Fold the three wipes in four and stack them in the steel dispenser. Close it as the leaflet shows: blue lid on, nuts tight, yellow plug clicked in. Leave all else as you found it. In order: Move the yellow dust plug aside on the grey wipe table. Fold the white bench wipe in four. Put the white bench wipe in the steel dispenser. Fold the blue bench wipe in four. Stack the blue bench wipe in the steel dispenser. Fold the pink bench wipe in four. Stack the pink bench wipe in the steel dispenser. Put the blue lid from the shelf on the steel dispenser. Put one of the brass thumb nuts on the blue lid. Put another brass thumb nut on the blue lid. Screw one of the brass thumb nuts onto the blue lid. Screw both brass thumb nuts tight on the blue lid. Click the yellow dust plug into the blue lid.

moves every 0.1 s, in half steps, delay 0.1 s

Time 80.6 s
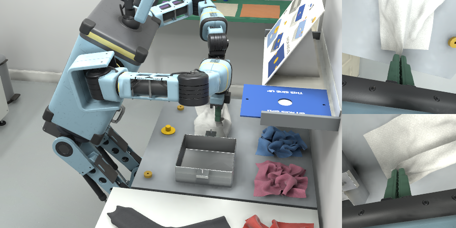C532 R535745624500600500523500597002e509670554 L537740676500600500401500513002e523668751

R485518500 L479524500
R488516499500498500500 L481524501
R488514499500498500500 L481524501
R488516499 L481524501
R488518499500498500500 L481526501
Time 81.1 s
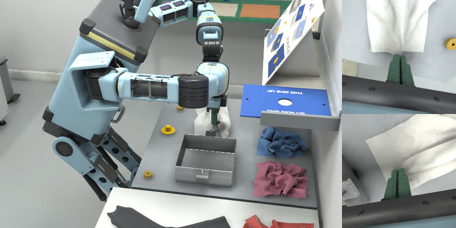C532 R532749624500600500521500598002e509672554 L532746677500600500401500513002e524671751

R488518499500498500500 L484526499
R490516499500498500500 L484524499
R492514500500498500500 L485522500
R494510500 L489518501
R496506501 L494512500
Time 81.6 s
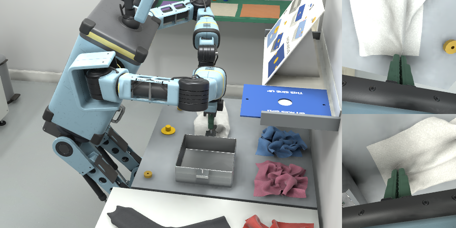C532 R529754624500600500519500598002e509675553 L527754677500600500401500513002e524675751

R498504499
hold
hold
hold
R496500499 L500500500
R492500500500498500500 L498502499
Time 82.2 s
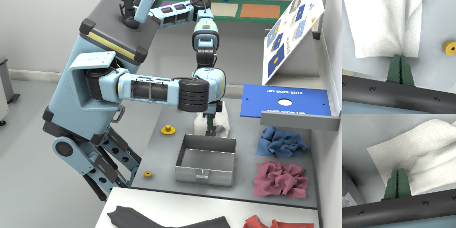C532 R529755624500600500519500598002e509675553 L527755677500600500401500513002e525675751

R488500499 L494502498
R484500498 L492502498
R480502496 L492502498501500498500e503496490
R480502498 L492502498e503494490
R480502498 L492500498
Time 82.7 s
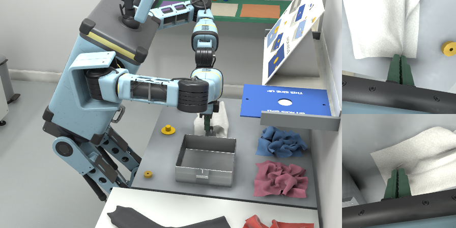C532 R525755623500600500518500598002e509675552 L525755676500600500401500513002e525675750

R482502497 L492502498
R486500498502498501500
R492500500 L498502499
R496500501 L498500499
hold
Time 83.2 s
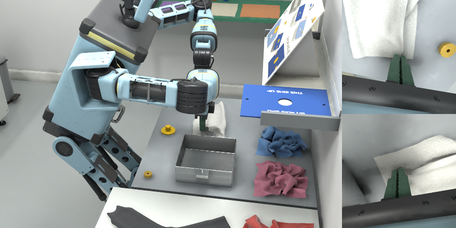C532 R521755623500600501518499598002e508675551 L524756676501600500401501513002e525675749

hold
R500496500 L500496500
R498490499 L499494502
R498484499e499484502 L498490501
R496480499498502499500 L496486501
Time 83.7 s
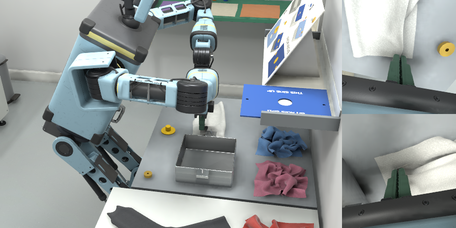C532 R520754623500600501518499598002e508675550 L523755676501600500401501513002e525675749

R494480500 L496486501
R492482500 L496488501
R490490499 L493494502
R488494499 L491498502
R484498499 L487502501
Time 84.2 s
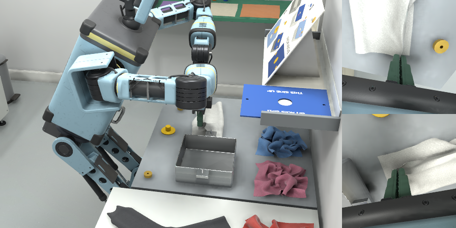C532 R518750623500600500518500598002e507671550 L522752676501600500401501513002e525674750

R479502500 L483504501
R479504502 L487506503
R483506501 L493508502
R492510500 L500512500e502500494
R499514498 L504514499
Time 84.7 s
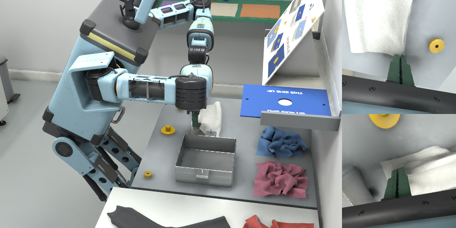C532 R513751623500600500518500598002e507671550 L519754677501600500401501513002e525674750

R505518497 L507514498
R507520498 L506514500
R511516499 L509510498
R513516497 L509508498
R513514497 L511508499
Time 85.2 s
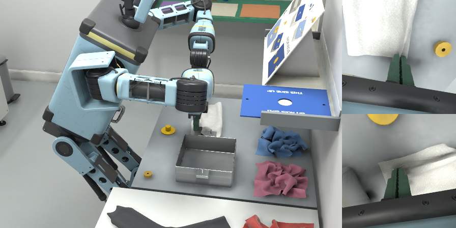C532 R515755622500600500518500598002e508674550 L521757676500600500401500513002e525676749

R513510497 L511508499
R511506497 L509504498
R507504498 L504502499
hold
hold
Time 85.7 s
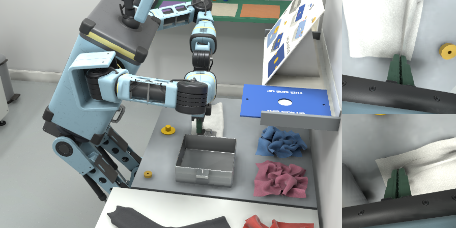C532 R518757622500600500518500598002e508675550 L523758676501600500401501513002e525677749

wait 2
R498508499 L502506501499500502500
R496514501499500502510 L500510500501500502510
R494512498 L496510499
R495504495500500500511 L494504500500500500512
R494500492 L491500502
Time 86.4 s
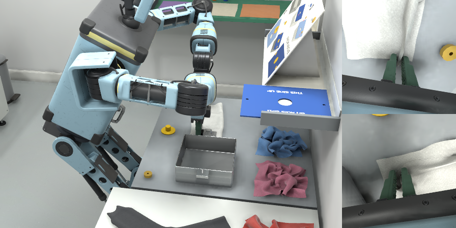C532 R517759621499600500518501598022e508677550 L522760676499600500401499513022e526678749

R494498492500500500510 L489500501500500500510
R494500492 L489500501
R494500492500500500503 L489500501500500500504
L491500502
R499496498 L494496500
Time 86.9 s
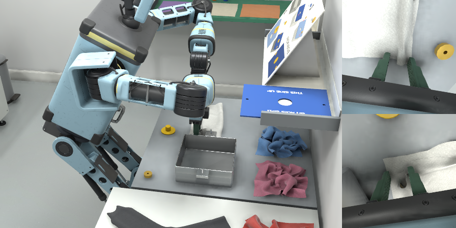C532 R515759619500600500518500598035e507676548 L520760676499600500401499513036e526678749

R500486500 L498488501
R501474502 L500476500
R502460509 L504460499
R501450513e498466506 L507452498e497466503
R500466508 L504468499
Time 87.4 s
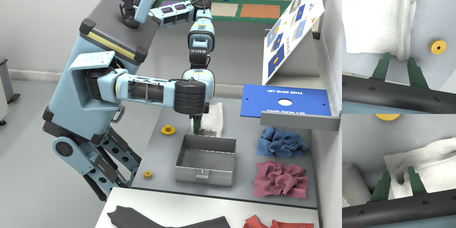C532 R515751621500600500519500598035e506671548 L520752676499600500401499513036e525673750

R499488502
hold
hold
R502500501500504500500
R504500499500510500500
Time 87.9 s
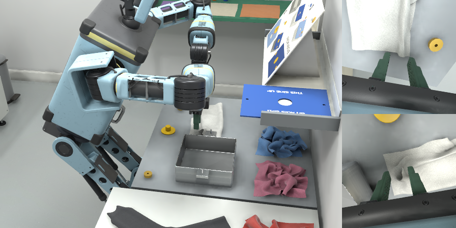C532 R515749621500600500519500598035e506670548 L520750676499600500401499513036e524672750

R507500498500516500500
R509500498500524500503
R509502498500528500500
R509502496500530500500
R509500496501530498500
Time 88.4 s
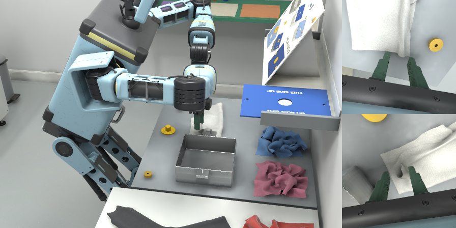C532 R518749621499600500541501591038e506671548 L520750676499600500401499513036e525672750

R509500496501530498500
R509502498500530500500
R509502498500530500500e500496500
R507500498500530500500e499494498
R507500498500530500503
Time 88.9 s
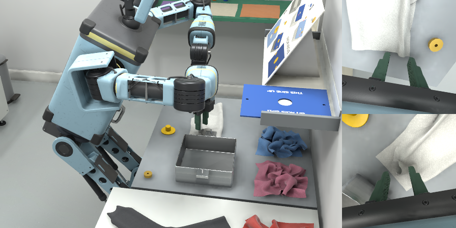C532 R520749620500600500565500576038e506671548 L520750676499600500401499513036e524672750

R507502498500530500500
R507504498500530500500
R507502498500530500500
R504502499500530500500
R504502499501530498500
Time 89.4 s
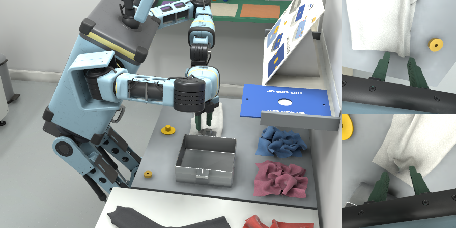C532 R522750619500600500583500556041e506671547 L520750676499600500401499513036e524672750

R504502499501530498500e500498500
R504504499500530500500
R504504499500530500500
R504508499500530500500
R502512499500530500500
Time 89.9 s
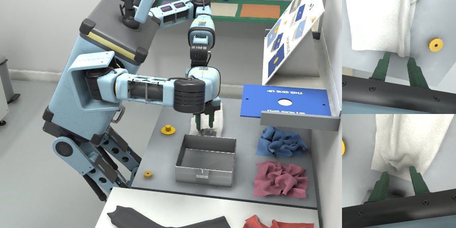C532 R523751619500600500596500527041e506672547 L520750676499600500401499513036e524672750

R501518498500528500500
R501520498500524500500e503506505
R502518501500518500500
R502510501500512500500
R500506500500506500500
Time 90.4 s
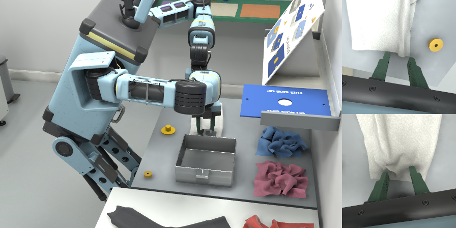C532 R523756619500600500600500507041e507674548 L520750676499600500401499513036e524672750

hold
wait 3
R501502498
R499504498
R499508498502502501500
R498508499
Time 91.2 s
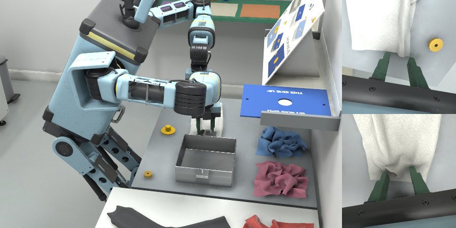C532 R523756619500600500600500506041e506675548 L520750676499600500401499513036e524672750

R498510499
R500510500
R500510500
R500510500
R500510500
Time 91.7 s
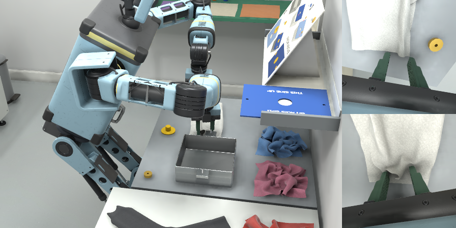C532 R523759619500600501600500506041e506677548 L520750676499600500401499513036e524672750

R500506500
R500504500
R500500500
hold
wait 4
R500502500500500500507
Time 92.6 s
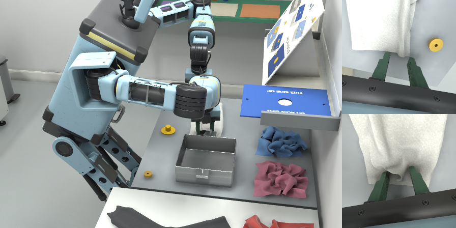C532 R523760619500600501600500506041e506677548 L520750676499600500401499513036e524672750

R496502499
R494502500500500500507
R492502500
R492502500500500500506
R492502498
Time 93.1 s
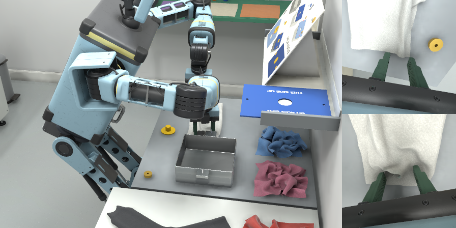C532 R522760618500600501600500506061e506677547 L520750676499600500401499513036e524672750

R492502498500500500506
R494502500
R494502500500500500506
R492502500
R492502500500498500506
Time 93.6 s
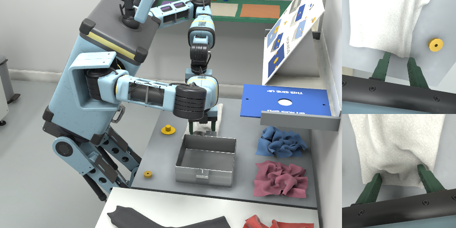C532 R520760618500600501600500506073e506677547 L520750676499600500401499513036e524672750

R492502500
R494504498500500500500
R498502499
hold
hold
R500492500
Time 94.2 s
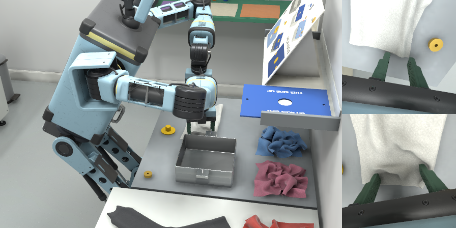C532 R519760618500600501600500506079e506677547 L520750676499600500401499513036e524672750

R500482500
R500470500498502499500
R500460500498506499500
R503456503500512500500
R509456507500516500500
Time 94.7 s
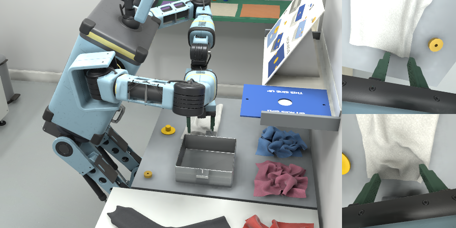C532 R519753618500600500600500503079e505674546 L520750676499600500401499513036e524672750

R512460510500518500500
R513464512500518500500
R511476512500514500500
R510486509500508500500
R505494504500504500500
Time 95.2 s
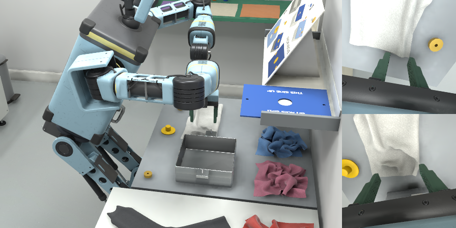C532 R522744621500600500599500488079e505669547 L520750676499600500401499513036e524672750

hold
hold
R501500498500504500497 L497498497500496500500
R502500499498510501493 L494496492500490500496
R504500499498516501500e502490507 L490492485500484500500
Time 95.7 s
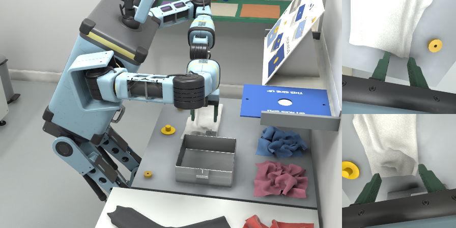C532 R522743621500600500599500485072e506669548 L520750676499600500401499511036e525672750

R507502498498522501494 L487490480500478500500
R507502498498526501500 L484490475500474500500
R507504498495528503494 L485490473500472500495
R509502498495528503500 L485488473500472500500
R507502498497528503493 L485490473500472500497
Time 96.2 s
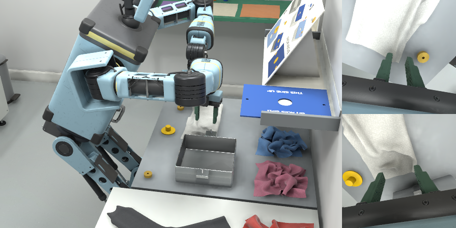C532 R524744621497600496592501460060e507668550 L515747669499600500401499485027e528671742

R507502498497528503500 L487492471500470500500
R507502498495528503494 L490494470500470500497
R507504498496528501500 L492496471500472500500
R509504498496528501494 L492496469500472500497
R507504498497528503500 L493496467500472500500e509494467
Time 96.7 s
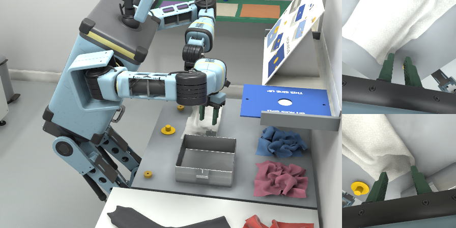C532 R526744620494600494578501437041e508668552 L512745661500600500409500459018e530671733

R507504498497528503494 L495500467500472500497e508492465
R507504498495528503500 L498500470501472498500
R507504498495528503494 L498500470500472500500
R505504497497528503500 L498502470498470499500
R505506497498528501495e502496507 L496502470500470500495
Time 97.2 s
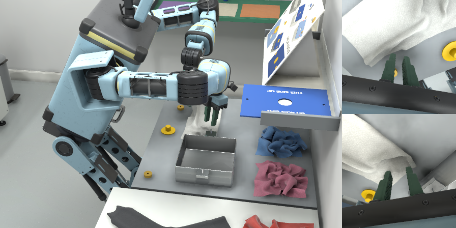C532 R528745619489599493558500418029e509669554 L511745652500600500424500435015e532670724

R507506498497528503500 L499502468500472500500
R506506500499528504496 L499502468500472500500
R504508499499528504500 L497502468500472500500
R505508497498528506495 L497502468500472500497
R505510497500528506500 L497504466500472500500
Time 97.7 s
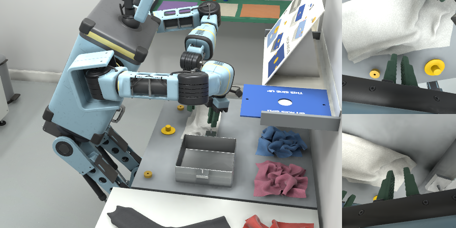C532 R530747619484599494536500407015e509670554 L511746644500600500442500418005e533671717

R504512499499528504495 L498506462500472500495
R505512497499528504500 L499506460498472499500
R505512497499528504500 L499504458498470499500e498498462
R505514497498528506500 L498506456500472500500
R505514497498528506490 L499510452500474500500
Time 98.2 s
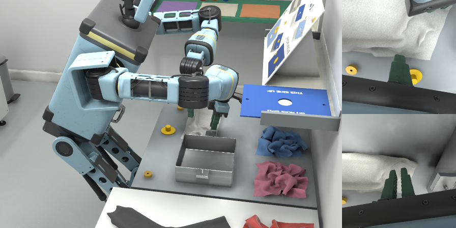C532 R531751618478597499507500400010e509673554 L510748632500600500469500405000e533673704

R505512497499526504500 L500522448500476500500
R505512497499524504500 L503532447500478500500
R502510499501518502500 L504532455500484500500
R502506501501512502500 L502522469498490499500
L500510485
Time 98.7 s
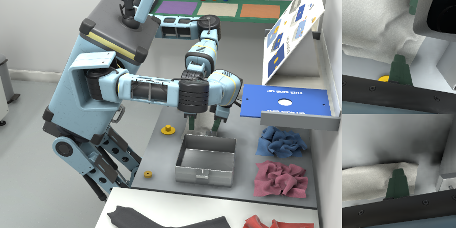C532 R532754618474597503488500401000e509676553 L510754620500600500486500401000e531679692

hold
R500500500 L502500501500500500500
hold
hold
R500502500
R500504500 L498502499
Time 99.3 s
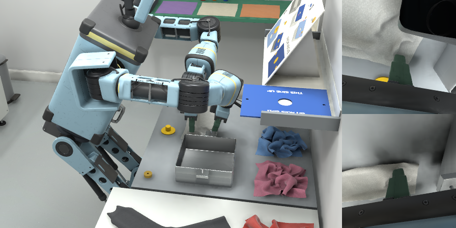C532 R532754618474597503487500401000e509676553 L510755619500600500487500401000e531679692

R498508499 L498504499
R498510499 L500504500
R498510501 L501504498
R499510502 L501506498
R500512500e503500505 L500506500501500498500
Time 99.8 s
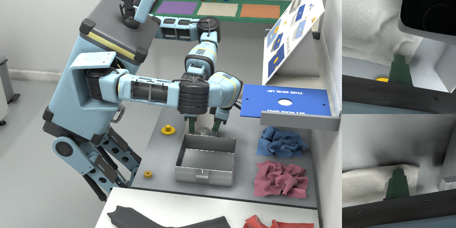C532 R532756618474597504487500401000e509677553 L510756619500600500487500401000e531680691

R500512500 L500504500
R500510500 L500504500
R500510500 L500506500
R500512500498502499500 L500506500
R500512500 L500504500
